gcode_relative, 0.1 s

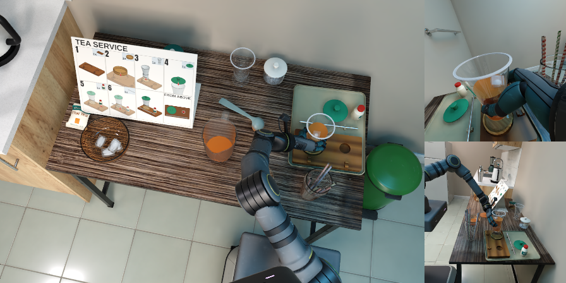R 545 6 125, 75 -39 -54, -46 -89 0, 49, tips 12 12 104, 17 74 107, 3 73 105. Base. Camera -22 225 1363, 36 8 -93, 20 -98 -1

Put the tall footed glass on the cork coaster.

G91 G1 X0.1 Y-0.9 Z-0.2 A-0.1 B0.0 C-0.2 S34.8
